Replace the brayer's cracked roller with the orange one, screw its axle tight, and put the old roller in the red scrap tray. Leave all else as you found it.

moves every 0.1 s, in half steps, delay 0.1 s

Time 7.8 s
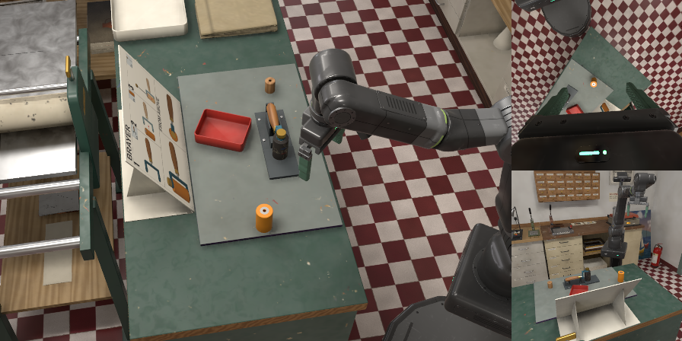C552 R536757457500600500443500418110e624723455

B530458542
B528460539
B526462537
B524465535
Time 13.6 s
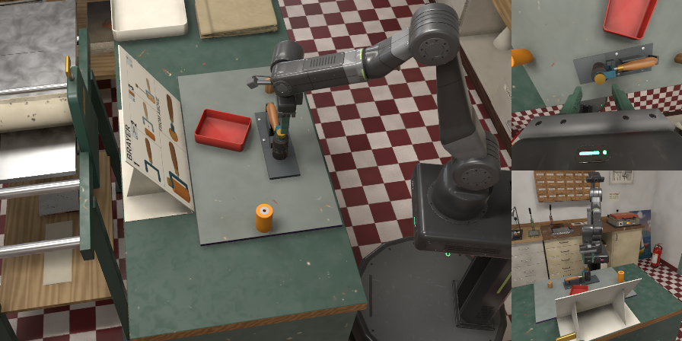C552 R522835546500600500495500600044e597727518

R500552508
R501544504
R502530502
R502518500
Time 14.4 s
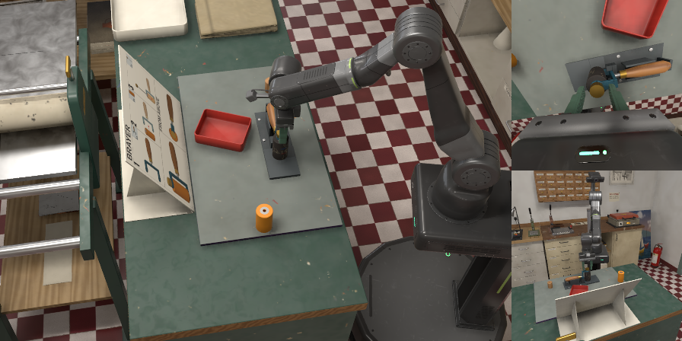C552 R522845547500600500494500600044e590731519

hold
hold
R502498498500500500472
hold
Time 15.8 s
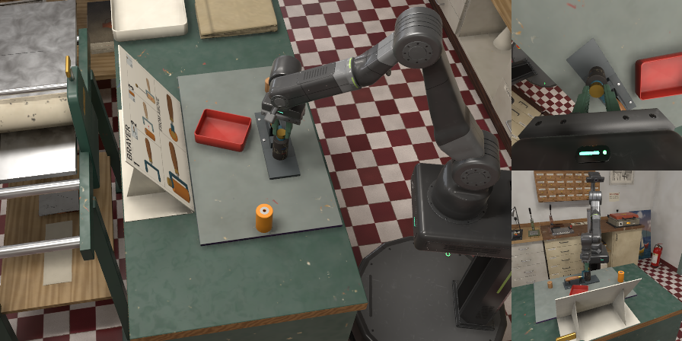C552 R522845548500600500401500514025e591730519

R502498498498392500500
R502498498498392500500
R502498498500392498500
R502498498500392498500
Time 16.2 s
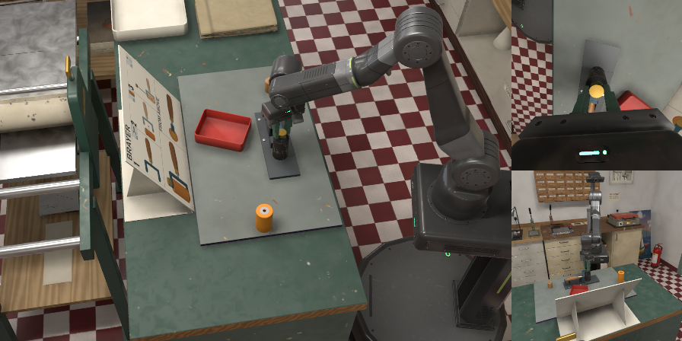C552 R522845548499600500423500437025e591730519

R502498498500392498500
R502498498500392498500
R504498499500392498500
R504498499500392498500
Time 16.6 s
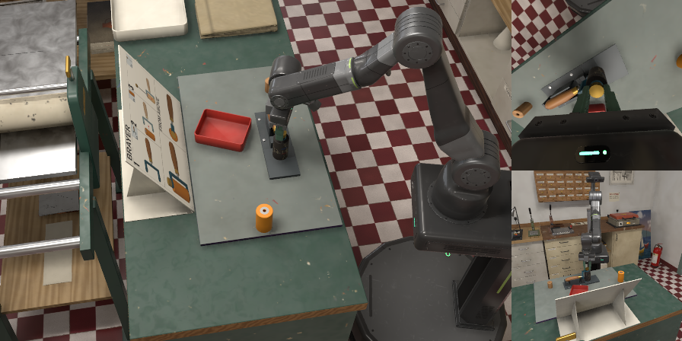C552 R522845547499600500495500400026e591730519

R504500499500392498500
R502500498500392498500
R502500500500392498500
R504500501500392500500
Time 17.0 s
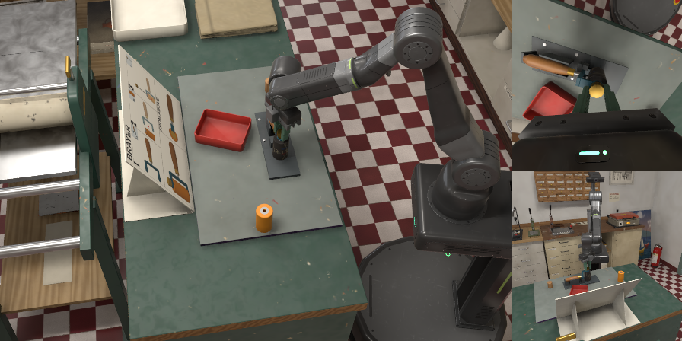C552 R522845547500600500570500429025e590730519

R504500501500392500500
R504500501500392498500
R502500500500392498500
R502498500500392500500
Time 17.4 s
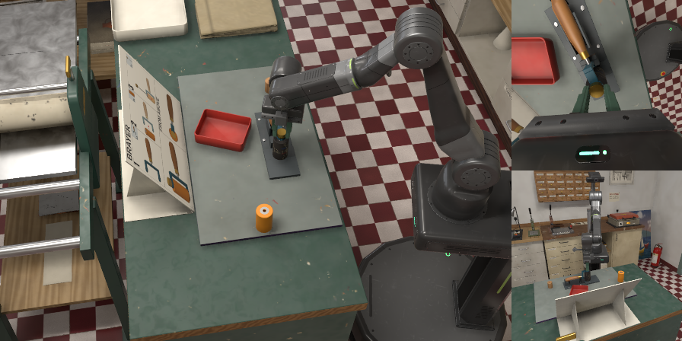C552 R522845547500600500600500504025e591730519

R504498501498392500500
R504498501500392500500
R502498500500392500500
R502498500500398500513
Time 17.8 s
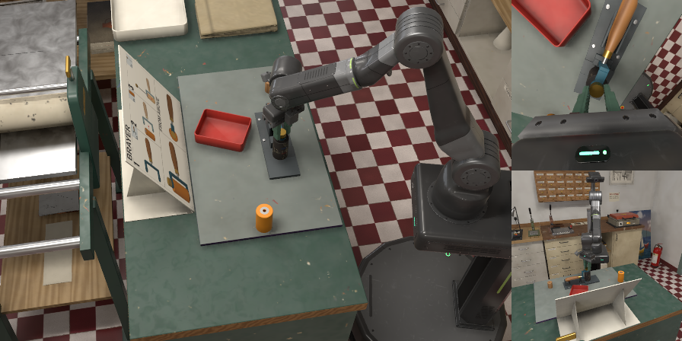C552 R522845547500600500565500576025e591730519

R502498500500432500500
R502500500500470500500
R502500500500490500500
hold
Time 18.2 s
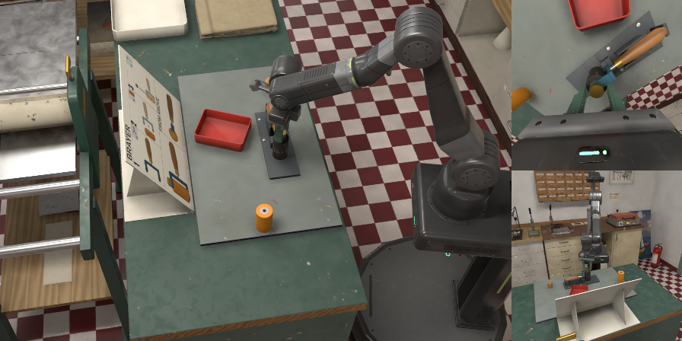C552 R522845547500600500536500593038e591730519

R502498498
hold
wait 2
R500498500500546500500
R500498500500592500500
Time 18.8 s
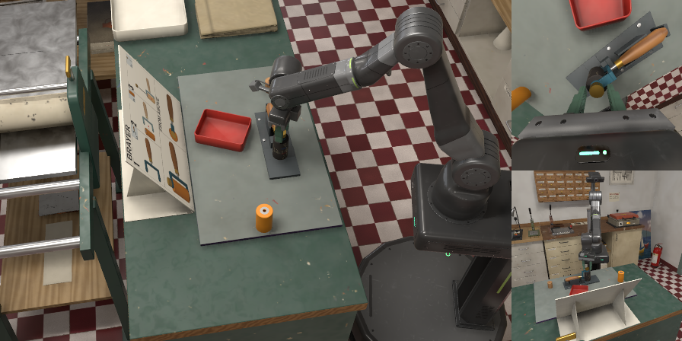C552 R522845547500600500541500591038e591730519

R502498500500608500500
R502498498500608500500
R502498498500608500500
R502500500500610500500
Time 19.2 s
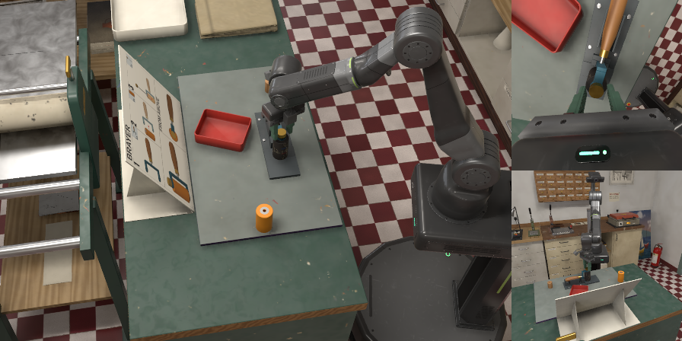C552 R522845547500600500595500532038e591730519

R502500500500610500500
R502498498500608500500
R502498498500608500500
R502498500500608500500
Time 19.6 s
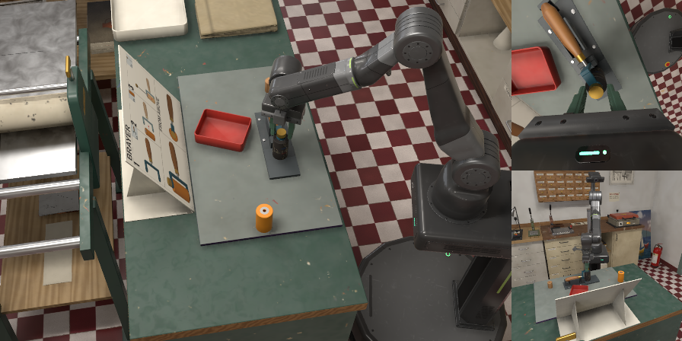C552 R522845547500600500587500451038e591730519

R502500500500608500500
R502498500500608500500
R500498498500608500500
R500498498500610500500
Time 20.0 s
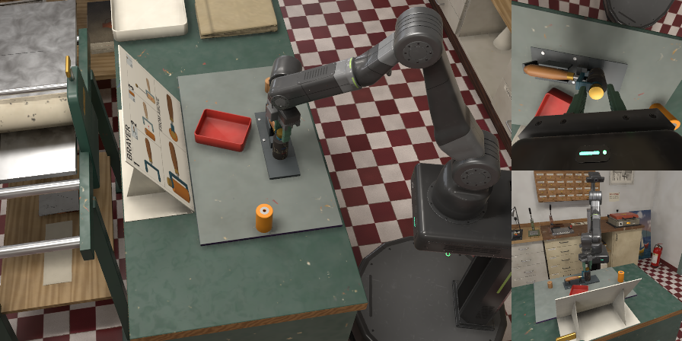C552 R522845547500600500523500403038e591730519

R502500500500610500500
R502498500500608500500
R502498500500608500500
R502498498500608500500
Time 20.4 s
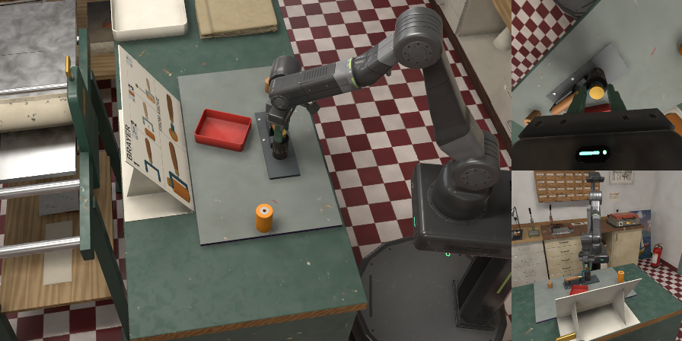C552 R522845547500600500443500418038e591730519

R502500498500608500500
R502500498500608502500
R502498500500608502500
R502498500500610500500
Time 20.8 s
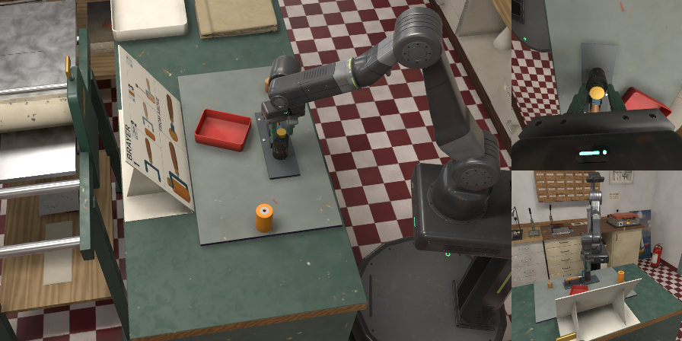C552 R522845547500600500401500487038e591730519

R500498500500610500500
R500498498500602500461
R502498498500568500500
R502500500500532500500
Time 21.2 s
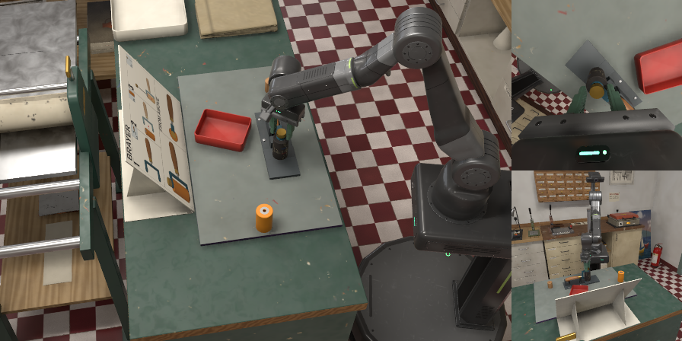C552 R522845547500600500420500561038e591730519

R502500500500512500500
hold
hold
hold
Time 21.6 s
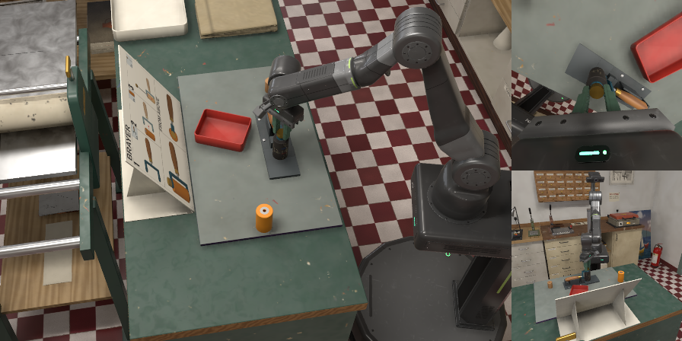C552 R522845547500600500426500568025e590731519

hold
R502498498500454502500
R502498498500406502500
R502498498500392500500
R502498498500392500500
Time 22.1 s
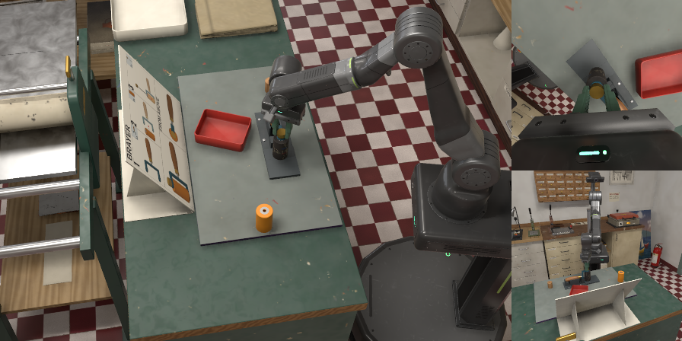C552 R522845547500600500402500518025e591730519

R502498498500392500500
R502498498500392500500
R502498498500392500500
R502498498500390500500
